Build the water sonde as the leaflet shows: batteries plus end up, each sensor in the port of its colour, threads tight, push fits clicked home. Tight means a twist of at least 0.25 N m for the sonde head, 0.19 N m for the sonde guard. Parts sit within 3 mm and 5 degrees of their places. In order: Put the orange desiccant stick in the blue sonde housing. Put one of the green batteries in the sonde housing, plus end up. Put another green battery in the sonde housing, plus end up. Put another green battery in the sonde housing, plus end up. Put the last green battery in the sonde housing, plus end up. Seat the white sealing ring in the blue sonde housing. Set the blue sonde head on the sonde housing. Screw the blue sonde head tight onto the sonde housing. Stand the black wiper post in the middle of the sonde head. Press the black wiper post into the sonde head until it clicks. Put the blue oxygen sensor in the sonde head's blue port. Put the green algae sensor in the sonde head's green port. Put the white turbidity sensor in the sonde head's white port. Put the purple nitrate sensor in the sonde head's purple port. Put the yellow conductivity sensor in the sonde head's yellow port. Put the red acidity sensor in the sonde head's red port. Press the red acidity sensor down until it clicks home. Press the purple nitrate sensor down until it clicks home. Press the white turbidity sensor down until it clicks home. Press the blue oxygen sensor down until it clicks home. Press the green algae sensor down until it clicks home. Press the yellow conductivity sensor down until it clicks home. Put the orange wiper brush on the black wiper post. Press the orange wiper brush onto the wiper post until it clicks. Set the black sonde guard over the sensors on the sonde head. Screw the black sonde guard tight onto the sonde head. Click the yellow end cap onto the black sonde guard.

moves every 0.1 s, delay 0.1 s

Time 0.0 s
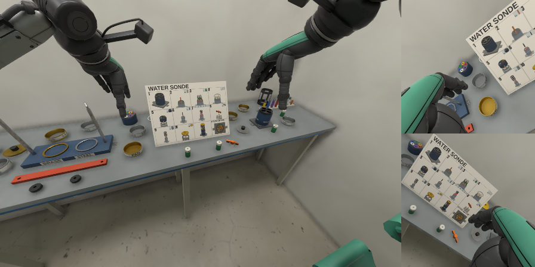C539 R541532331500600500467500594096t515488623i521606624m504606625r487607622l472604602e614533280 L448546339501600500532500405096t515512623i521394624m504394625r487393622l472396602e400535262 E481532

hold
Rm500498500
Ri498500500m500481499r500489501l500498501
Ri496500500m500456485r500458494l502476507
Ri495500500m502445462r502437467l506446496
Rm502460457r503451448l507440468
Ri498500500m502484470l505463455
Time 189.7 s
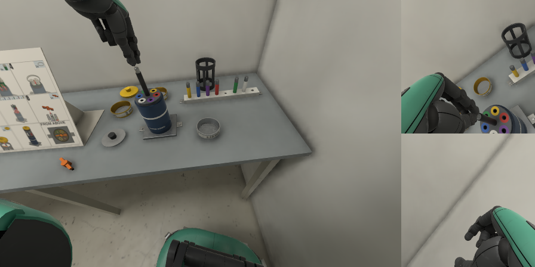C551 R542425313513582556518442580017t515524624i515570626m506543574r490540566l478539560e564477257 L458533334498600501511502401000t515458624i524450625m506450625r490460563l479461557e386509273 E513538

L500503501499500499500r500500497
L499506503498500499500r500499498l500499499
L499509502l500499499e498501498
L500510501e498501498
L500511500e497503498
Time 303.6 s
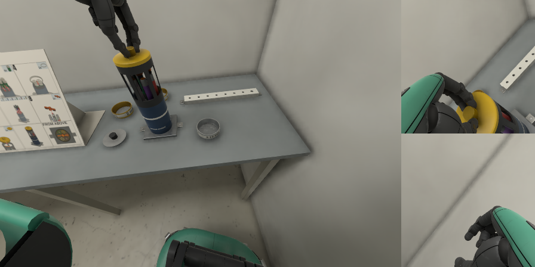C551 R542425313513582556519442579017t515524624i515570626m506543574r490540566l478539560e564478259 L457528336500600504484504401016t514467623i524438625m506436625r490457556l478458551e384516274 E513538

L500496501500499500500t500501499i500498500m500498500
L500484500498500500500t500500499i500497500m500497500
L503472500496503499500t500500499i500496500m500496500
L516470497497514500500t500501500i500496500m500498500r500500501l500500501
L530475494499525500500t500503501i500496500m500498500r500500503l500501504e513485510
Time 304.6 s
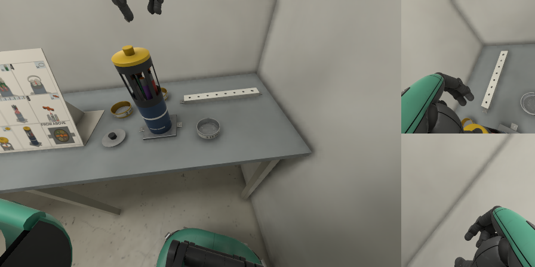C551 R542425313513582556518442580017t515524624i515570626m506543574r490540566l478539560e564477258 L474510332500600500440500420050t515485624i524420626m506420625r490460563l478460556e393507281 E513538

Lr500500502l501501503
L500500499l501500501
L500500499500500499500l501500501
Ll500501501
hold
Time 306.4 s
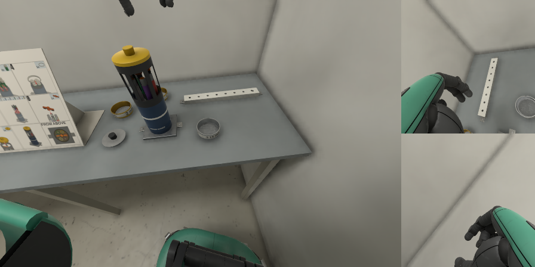C551 R542425313513582556518442580017t515524624i515570626m506543574r490540566l478539560e564477258 L477509331500600500432500427063t515492624i524414625m506415625r490459566l478461560e395506283 E513538

hold
hold
hold
hold
hold
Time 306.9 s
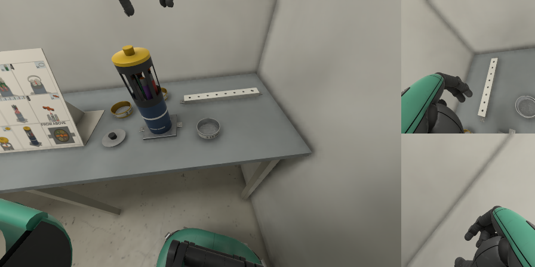C551 R542425313513582556518442580017t515524624i515570626m506543574r490540566l478539560e564477258 L477509331500600500432500427063t515492624i524414625m506415625r490459566l478461560e395506283 E513538

done
